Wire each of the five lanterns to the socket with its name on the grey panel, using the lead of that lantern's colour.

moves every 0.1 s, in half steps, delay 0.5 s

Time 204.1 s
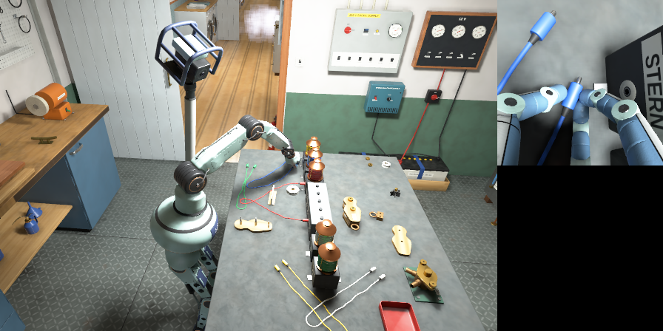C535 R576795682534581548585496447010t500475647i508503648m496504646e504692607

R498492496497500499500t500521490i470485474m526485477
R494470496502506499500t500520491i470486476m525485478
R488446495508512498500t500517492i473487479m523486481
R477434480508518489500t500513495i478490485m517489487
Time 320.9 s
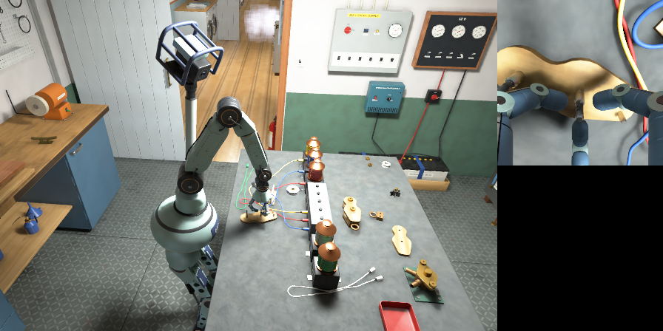C535 R517790564500600500600500496029t500477632i520511632m481511632e482649559

Ri496498500m504498500
Rt500503500i496498500m504497500
Rt500503500i496498500m504497500
Rt500503500i496497500m504497500
Rt500504500i496497500m504498500
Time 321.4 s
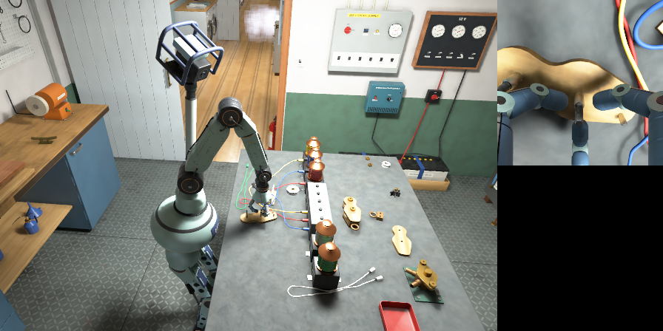C535 R518790564500600500600500496028t500478632i519511633m481511632e482649559

Rt500504500i496497500m504498500
Rt500504500i496498500m504498500
Rt500504500i495498500m505498500
Rt500504500i495498500m500500499
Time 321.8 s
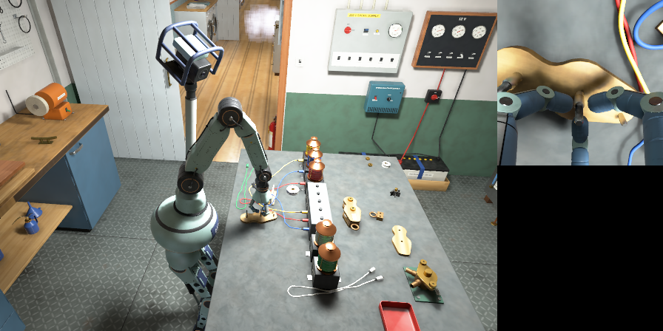C535 R518790564500600500600500496017t500483633i514509633m486508633e482649559

Rt500499500i498499500
Rt500503497i496497496m505497496
Rt500506495i493495493m510494493
Ri492495492m511494493
